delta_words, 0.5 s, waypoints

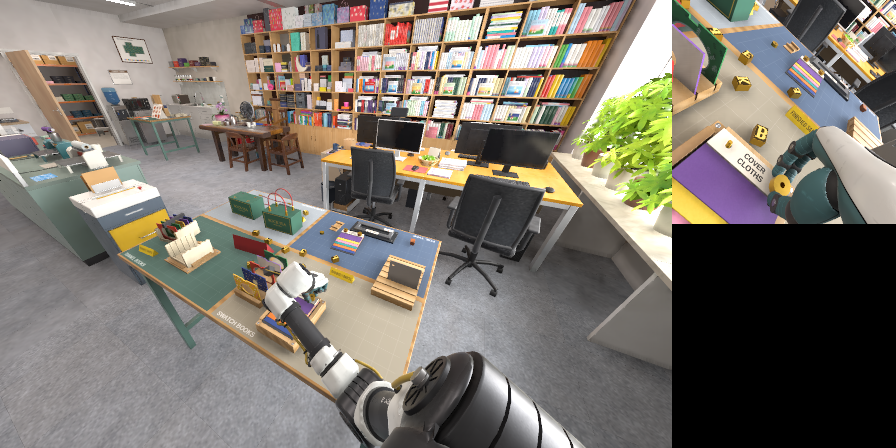R -85 634 524, -1 100 0, 35 0 93, 15, tips 16 32 124, 23 61 125, 6 63 125, -10 42 56, -22 42 51. Base. Head -46 32. Camera 712, 0 54 84, 100 0 0

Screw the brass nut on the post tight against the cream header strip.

R right 1 up 1 away 1 cw 33 tipright 1 close 15t501511496i499495498m500493497r500500501l500500500 B500500500 E501500
